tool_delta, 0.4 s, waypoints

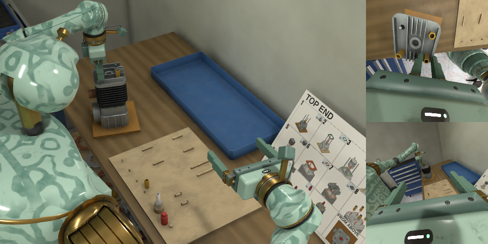R 110 720 770, -44 7 90, 90 9 43, 110. L -268 885 1306, 1 100 0, 19 0 -98, 22. Base. Camera 1109, 0 64 77, 100 1 0

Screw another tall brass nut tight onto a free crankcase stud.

R500500500 L499499500500500438500 B500500500
